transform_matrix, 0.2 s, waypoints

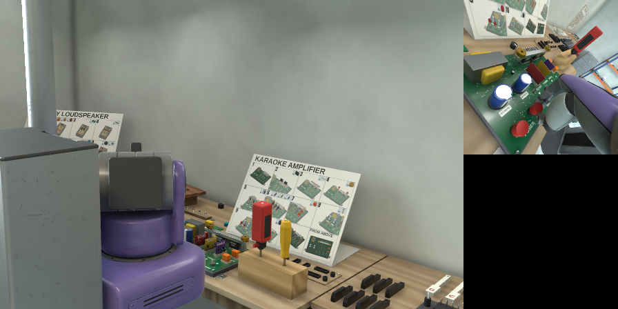R 481 412 52, 0 1 -100, 29 -96 -1, 9, tips 6 36 120, 23 60 122, 7 59 123, -8 29 64, -17 31 56. Base. Camera -525 -779 646, 72 67 -21, 68 -73 3
matrix: 0.956 0.294 0.003 0.481 0.294 -0.956 0.013 0.412 0.007 -0.011 -1.000 0.052; gripper: 0.009; thumb: 0.006 0.036 0.120; index: 0.023 0.060 0.122; middle: 0.007 0.059 0.123; ring: -0.008 0.029 0.064; little: -0.017 0.031 0.056
base: 0.000 0.000 0.000

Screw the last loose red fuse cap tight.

matrix: 0.983 0.181 0.000 0.483 0.181 -0.983 0.005 0.414 0.001 -0.005 -1.000 0.053; gripper: 0.000; thumb: 0.025 0.053 0.113; index: 0.022 0.051 0.119; middle: 0.006 0.048 0.117; ring: -0.008 0.029 0.063; little: -0.016 0.031 0.058
